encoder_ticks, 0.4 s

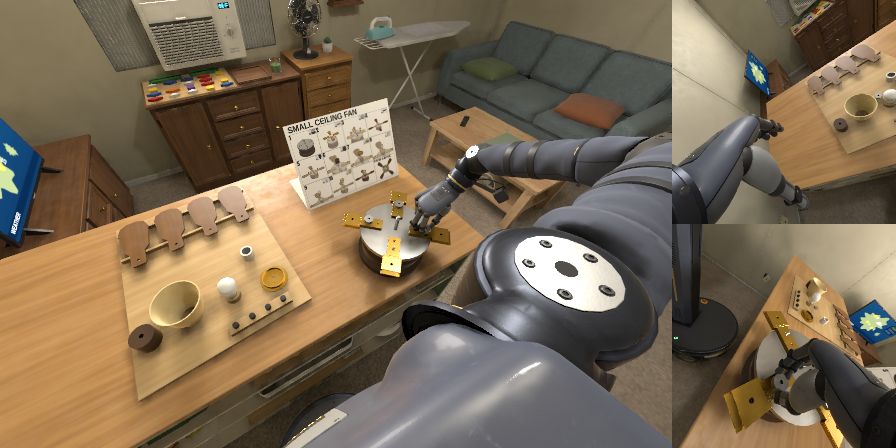R joints 83 99 -116 85 -43 64 71, 298 -540 141, -1 0 -100, 30 95 0, 19, tips 14 29 124, 24 62 126, 6 62 125, -10 43 56, -22 42 50. L joints 62 94 -33 138 86 -82 46, 380 332 431, 0 0 -100, -100 0 0, 96, tips 15 12 123, 21 -106 124, 4 -106 125, -13 -107 122, -28 -104 102. Torso joints 865. Base. Head -40 50. Camera 109 -49 713, 49 -41 -77, -64 -77 0
2992,3175,728,3014,1554,2772,2850,19,14,29,124,24,62,126,6,62,125,-10,43,56,-22,42,50,2754,3116,1667,3619,3028,1116,2576,96,15,12,123,21,-106,124,4,-106,125,-13,-107,122,-28,-104,102,865,0,0,2048,1595,2622

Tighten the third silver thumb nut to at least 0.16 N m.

2968,3233,736,3078,1572,2640,2975,22,14,26,124,24,65,126,6,64,125,-10,44,55,-21,42,50,2755,3115,1668,3620,3028,1115,2578,96,15,12,123,21,-106,124,4,-106,125,-13,-107,122,-28,-104,102,865,0,0,2048,1595,2622
